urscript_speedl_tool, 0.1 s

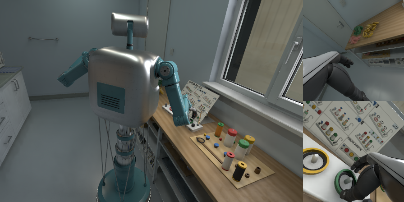R 381 678 1143, 0 100 1, 92 -1 39, 63, tips 16 7 124, 24 84 126, 7 85 125. L -449 460 1407, 0 100 0, -38 0 -92, 96, tips 15 12 123, 21 -106 124, 4 -106 125. Base. Camera 741, 4 43 90, 100 -8 0

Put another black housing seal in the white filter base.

speedl(in_tool([-0.020, 0.000, -0.183, 0.00, 0.00, 0.00]), a=5) # right
rq_move(64) # right
set_thumb([0.000, 0.000, 0.000]) # right
set_index([0.000, 0.000, 0.000]) # right
set_middle([0.000, 0.000, 0.000]) # right
speedl(in_tool([0.000, 0.000, 0.000, 0.00, 0.00, 0.00]), a=5) # left
rq_move(0) # left
set_thumb([0.000, 0.000, 0.000]) # left
set_index([0.000, 0.000, 0.000]) # left
set_middle([0.000, 0.000, 0.000]) # left
set_base([0.000, 0.000, 0.00])
